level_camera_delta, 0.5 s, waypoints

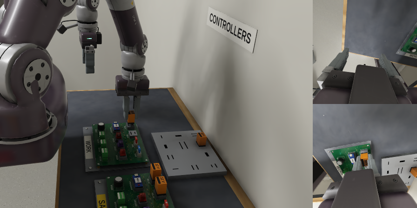R -49 476 907, -1 100 -1, 97 1 22, 20. L -216 393 1106, -1 100 0, 29 0 -96, 94. Base. Camera 540, 3 43 90, 100 -7 0

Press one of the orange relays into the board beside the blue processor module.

R499512500500500500480 L500500500500500500500 B500500500
